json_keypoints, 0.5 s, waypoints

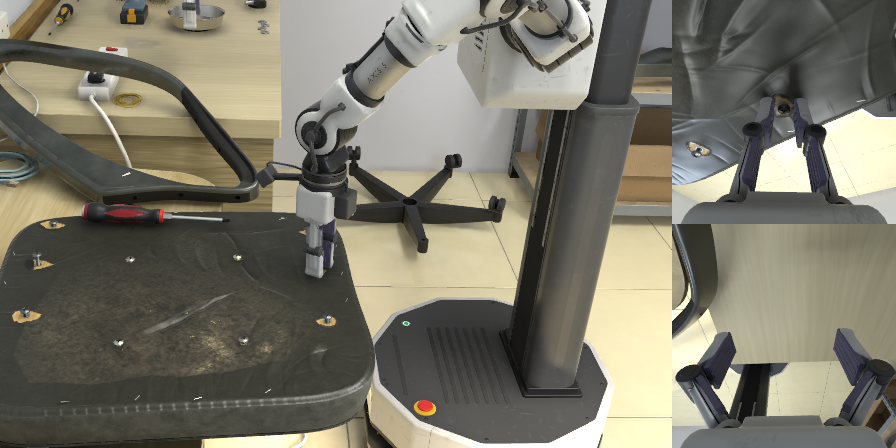R 679 -247 239, 0 0 -100, 0 -100 0, 96. L 437 465 91, 0 0 -100, -51 -86 0, 20. Camera 516 1561 767, -8 -87 -49, -100 6 5
{"right": {"points": [679.7, -247.1, 359.4, 679.5, -189.5, 239.2, 679.4, -305.5, 239.5]}, "left": {"points": [437.2, 465.5, 210.9, 427.0, 447.8, 90.9, 447.3, 482.2, 90.8]}}

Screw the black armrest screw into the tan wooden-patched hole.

{"right": {"points": [679.7, -247.2, 359.4, 679.6, -189.4, 239.3, 679.5, -305.4, 239.5]}, "left": {"points": [436.9, 465.4, 211.3, 449.1, 449.0, 91.3, 425.0, 481.0, 91.2]}}
